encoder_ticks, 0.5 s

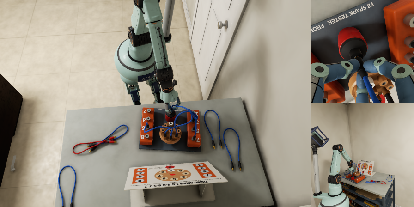R joints 6 7 126 15 22 -30, 428 -26 123, 30 5 -95, 94 18 31, 8, tips 0 -13 144, 9 6 143, -10 6 144. Torso joints 272. Base. Camera 907 -359 1213, -44 21 -87, 44 90 0
2118,2131,3483,2222,2300,1708,8,0,-13,144,9,6,143,-10,6,144,272,0,0,2048

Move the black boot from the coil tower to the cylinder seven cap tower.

2120,2113,3474,2211,2323,1718,36,0,19,120,-26,-15,106,26,-15,105,272,0,0,2048
